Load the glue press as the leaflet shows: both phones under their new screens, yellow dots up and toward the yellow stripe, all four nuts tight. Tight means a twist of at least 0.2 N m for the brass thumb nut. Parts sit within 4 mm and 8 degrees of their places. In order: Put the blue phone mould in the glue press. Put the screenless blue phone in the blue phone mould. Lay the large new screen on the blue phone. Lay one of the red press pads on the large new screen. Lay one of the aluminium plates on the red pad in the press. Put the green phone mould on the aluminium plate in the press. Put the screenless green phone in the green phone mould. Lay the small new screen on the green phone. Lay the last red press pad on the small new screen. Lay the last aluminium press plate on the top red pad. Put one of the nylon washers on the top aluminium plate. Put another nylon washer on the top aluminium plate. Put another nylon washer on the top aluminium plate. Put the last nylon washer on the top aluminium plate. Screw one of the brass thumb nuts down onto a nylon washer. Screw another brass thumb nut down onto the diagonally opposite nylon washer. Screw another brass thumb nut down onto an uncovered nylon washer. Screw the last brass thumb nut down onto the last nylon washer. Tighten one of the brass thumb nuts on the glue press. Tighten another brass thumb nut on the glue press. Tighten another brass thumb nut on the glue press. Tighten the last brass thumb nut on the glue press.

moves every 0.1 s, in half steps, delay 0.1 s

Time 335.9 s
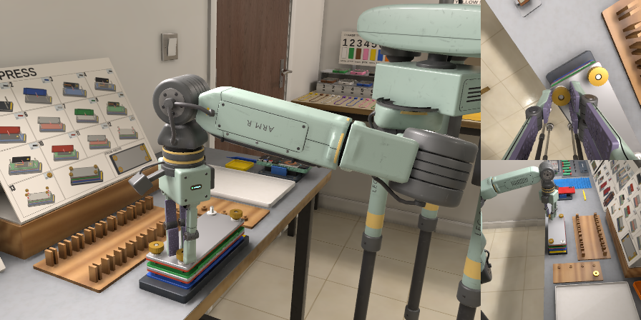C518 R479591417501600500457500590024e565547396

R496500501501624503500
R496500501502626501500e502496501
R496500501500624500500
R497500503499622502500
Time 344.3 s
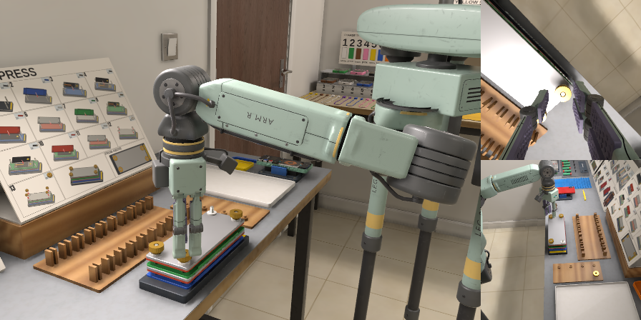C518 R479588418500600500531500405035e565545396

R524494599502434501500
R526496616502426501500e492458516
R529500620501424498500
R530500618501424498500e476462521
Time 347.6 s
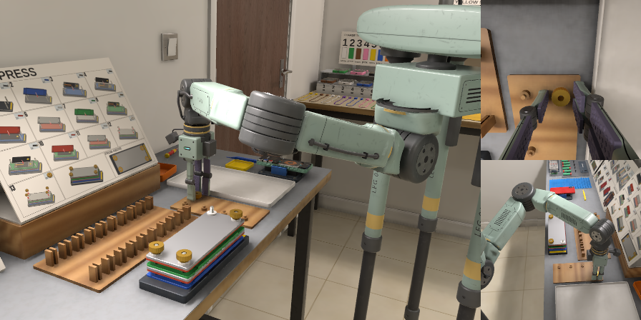C518 R476606517500600500546500589035e514542435

hold
hold
hold
hold
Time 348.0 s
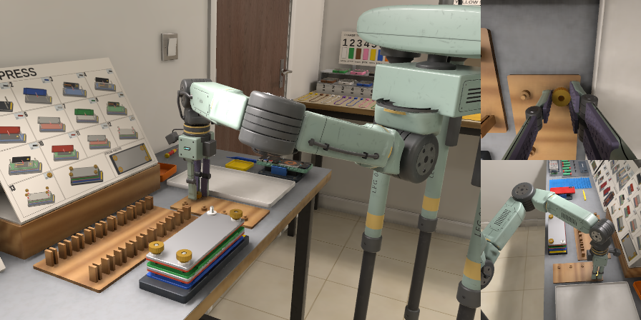C518 R476606517500600500546500589024e514542435

hold
hold
hold
R501484496500494500500
R503466491500482500500
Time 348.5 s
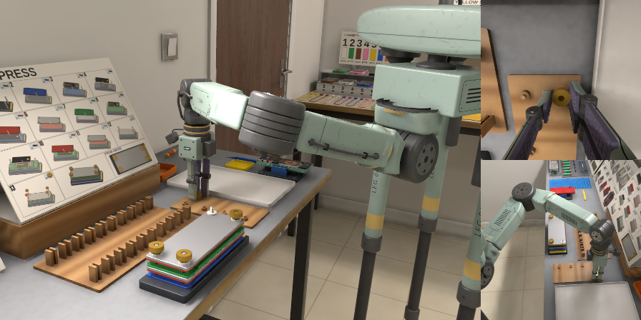C518 R476606517500600500545500589024e514542435

R511446474500452500500
R515438455498420499500e534470467
R514440435500398500500e541484453
R509456425501390498500e547486448
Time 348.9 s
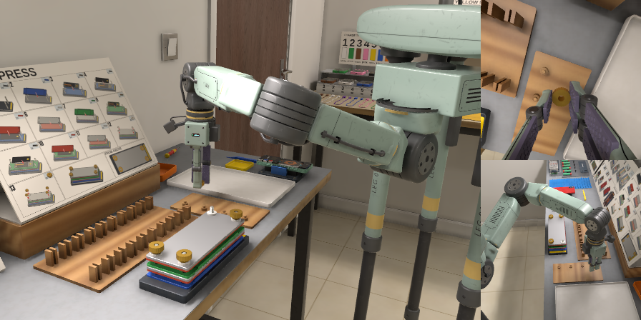C518 R478594510499600500504500600024e519536431

R503468417501388498500e549492449
R498476411499386497500e553490450
R499480409499388497500e552498452
R505482409498384499500e556500452
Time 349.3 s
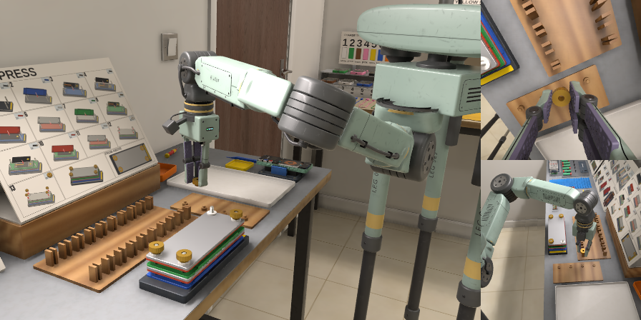C518 R478588492500600500430500571024e529534420

R521488414500386500500e569490453
R533496416500386500500e582472458
R539500422498394499500e580476462
R540504431499406497500e565504463
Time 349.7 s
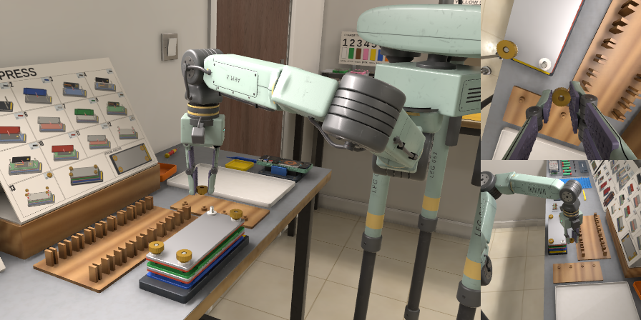C518 R483586474499600500400499497024e544532410

R527508452501434498500e543514472
R512512477501466498500e522508486
R504508493498488499500e505500497
hold
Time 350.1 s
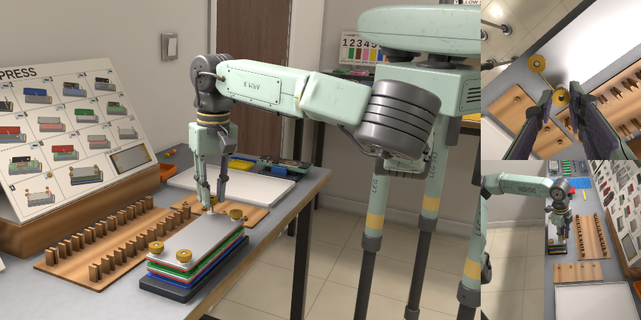C518 R488588466500600500410500457024e554532404

hold
hold
R499502502
R500504500
R500508500
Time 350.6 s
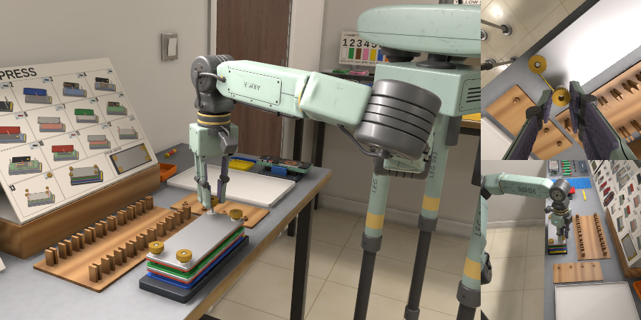C518 R488588466500600500410500457024e554532404

R500510500
R499512502
R500500500
hold
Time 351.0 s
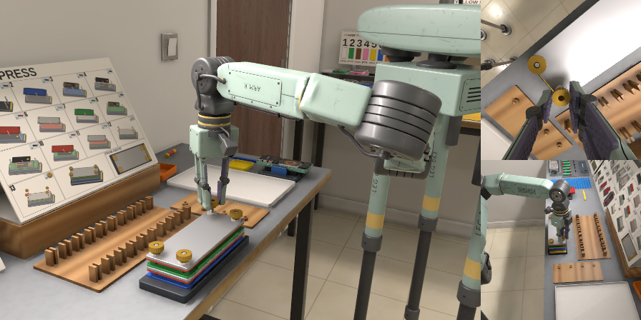C518 R488588466500600500410499457024e554533404

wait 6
R500502500
R500504500
hold
R500504500
hold
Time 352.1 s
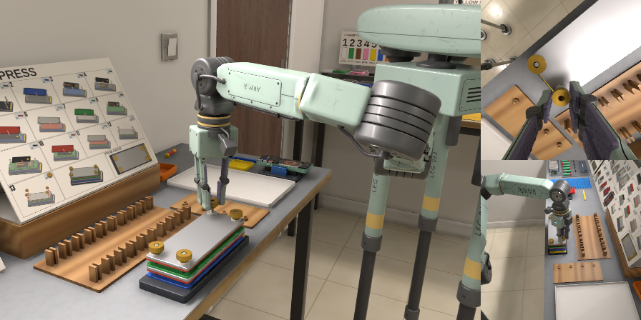C518 R488589466500600500410500457024e554533404

hold
hold
R500502500
hold
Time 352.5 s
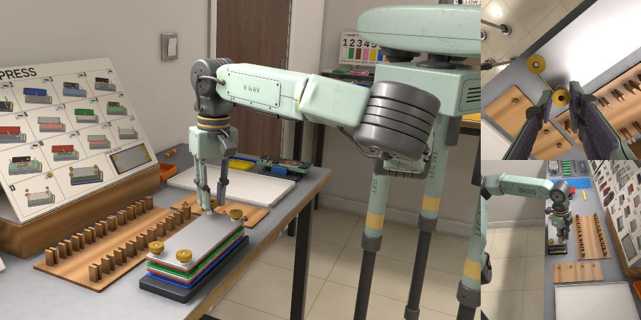C518 R488589466500600500410500457024e554533404

R500504500
R500504500
R500504500
R500504500
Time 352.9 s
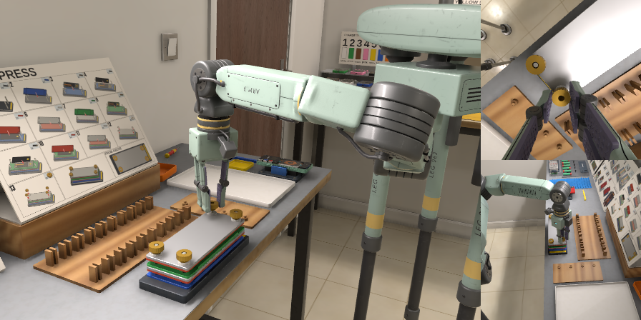C518 R488590466500600500410500457024e554533404

R500504500
R501504498
R501504498
R501504498
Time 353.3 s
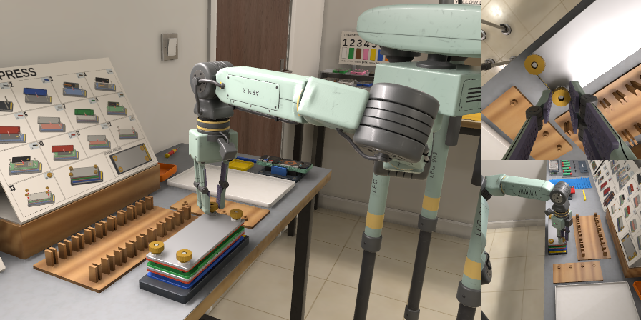C518 R488591466500600500410500457024e554533404

R500504500
R500506500
hold
hold
R500504500
hold
hold
R500500500
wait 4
R500500500500550500504
R500500500500600500500
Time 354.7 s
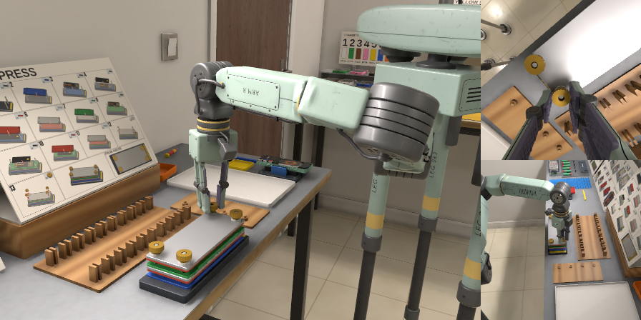C518 R488591466500600500410500457024e554533404

R500500500500620500500e482550490
R500500500500622500500
R500500500501624498500
R500500500500622500500e494516498
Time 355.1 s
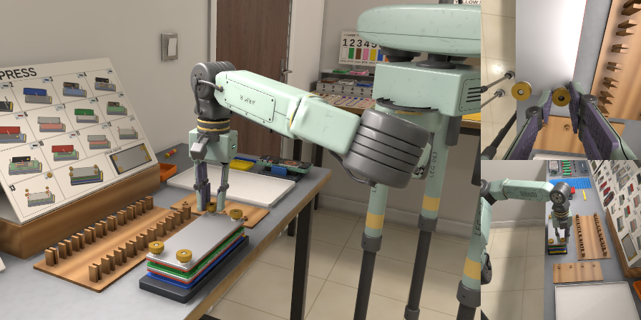C518 R488591466500600500410500543024e551542402

R500500500500624500500e498508499
R500500500500622500500e501492503
R500500500500622500500
R500500500500622500500e500500500
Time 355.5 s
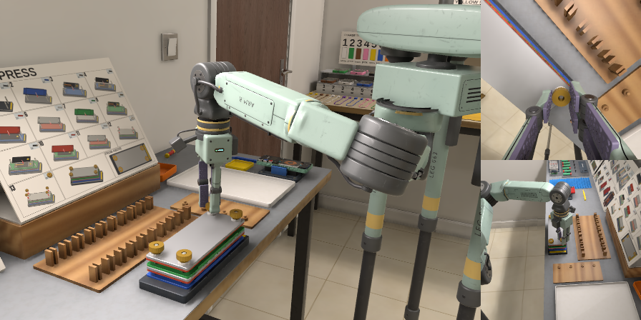C518 R488591465500600500477500597024e550544402

R500500500501622498500e500498500
R500500500500622500500e500500500
R500500500500622500500e499498502
R500500500500626500500
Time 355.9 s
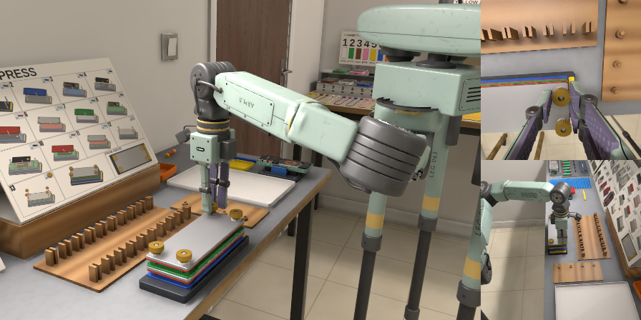C518 R488591465500600500561500580024e550545401

R500500500500626500500e499496502
R500500500500624500500
R500500500500620500500e502494501
R500500500500624500500e499498502
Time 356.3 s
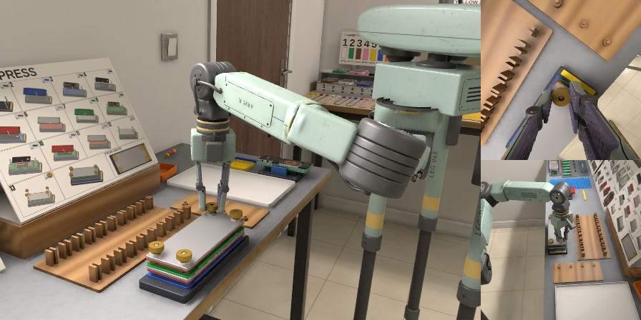C518 R488591465500600500600500502024e550546401

R500500500500624500500e501488504
R500500500500622500500e497498503
R500500500500622500500e497500501
R500500500500622500500e497498503
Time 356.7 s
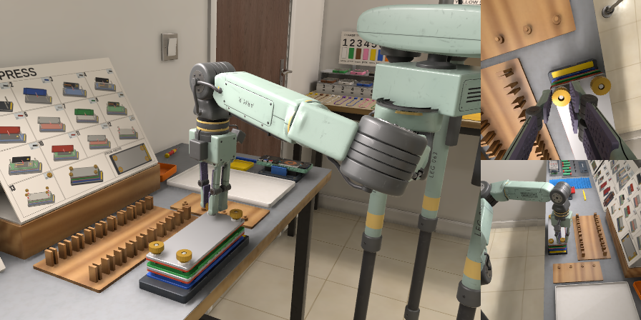C518 R488591466500600500564500423024e550545402

R500500500500624500500e498506499
R500500500500624500500e500498500
R500500500500622500500
R500500500499608502515e494518498
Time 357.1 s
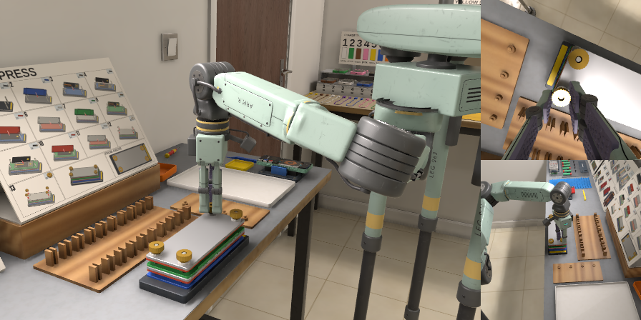C518 R488591466500600500492500400024e550545402

R500500500500526500507
R500500500500434500500
R500500500500388500500
R500500500500378500500
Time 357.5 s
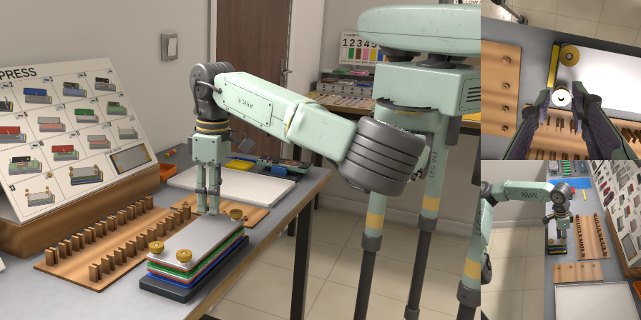C518 R488591466500600500480500402031e550545402

R500500500500374500500
R500498500500376500500
R500498500500376500500e509478505
R501500498500376500500
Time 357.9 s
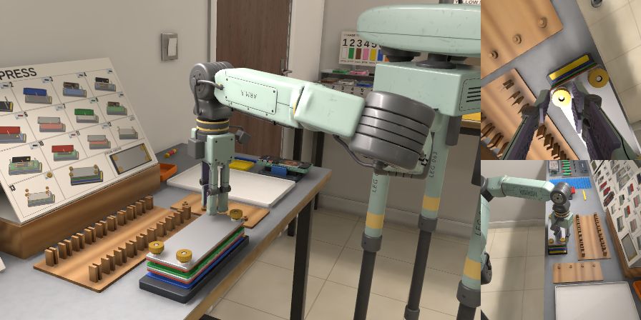C518 R488591466500600500555500417031e552536403

R500500500500378500500e503500499
R500500500500376500500e503496499
R500500500500378500500e499506497
R501500498500378500500e501502498
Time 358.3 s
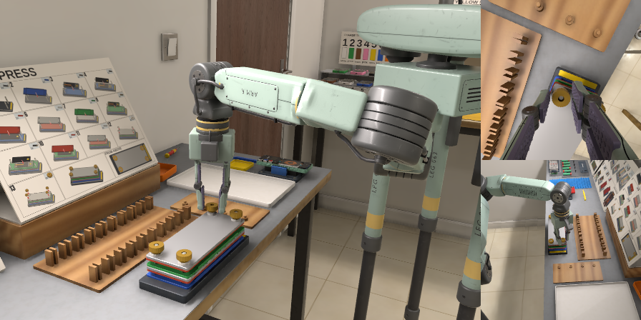C518 R488591466501600500600499502031e553534404

R500500500499378502500e499508497
R500500500499378502500e502498501
R500500500500376500500e500502500
R500500500500376500500e502496501
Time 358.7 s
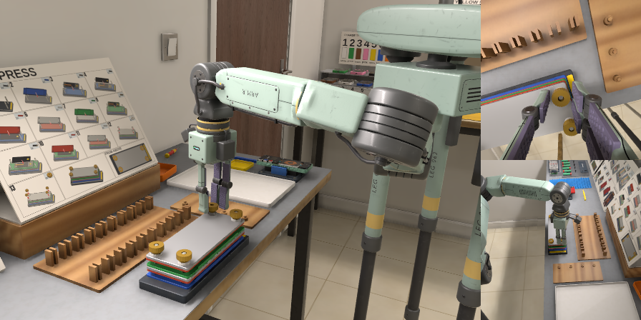C518 R488591466500600500570500572031e553535403

R500500500500376500500e500500500
R500500500500378500500e499506497
R500500500500376500500e501502498
R500500500500378500500e500500500
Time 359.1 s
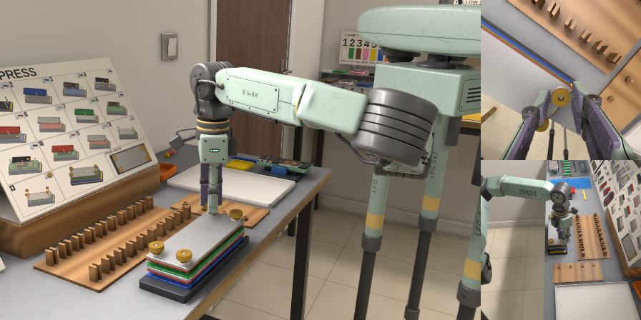C518 R488591466500600500477500597031e553535403

R502500501500378500500e502496501
R500500500500378500500e500500500
R500500500500380500500e502496501
R500500500500378500500e500500500
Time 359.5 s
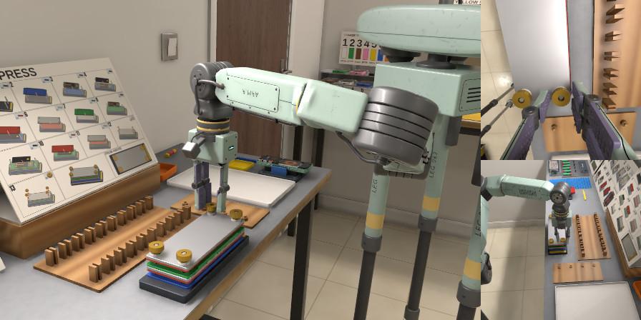C518 R488591465500600500410500543031e553535403

R500500500500376500500e502496501
R500500500500392500488
R500500500500476500500
R500500500500564500500e490530492
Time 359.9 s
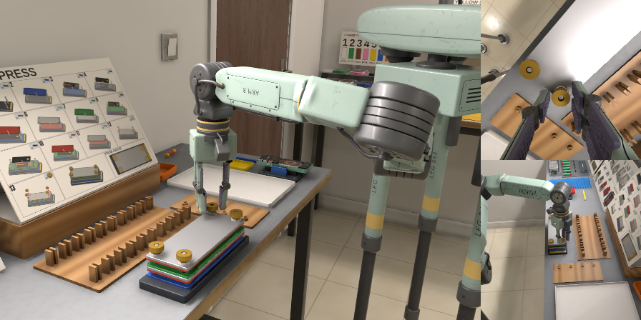C518 R488591466500600500404500471031e554533404

R500500500500612500500
R500502500500624500500
R500500500500622500500
R500500500500622500500
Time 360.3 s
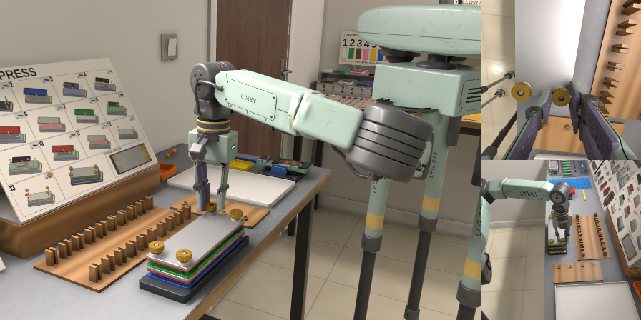C518 R488591465500600500406500534025e552540402

R500500500500624500500e494514498
R500500500500624500493
R500500500500622500504e502494501
R500500500500624500500
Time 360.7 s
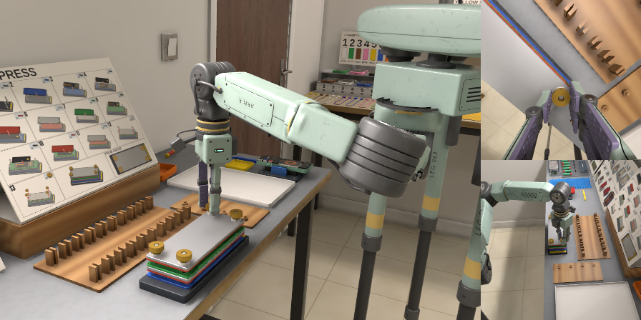C518 R488591465500600500478500598024e550545401

R500500500500622500500e502494501
R500500500500622500500e499496502
R500500500500620500500e500500500
R500500500500624500500e497502501
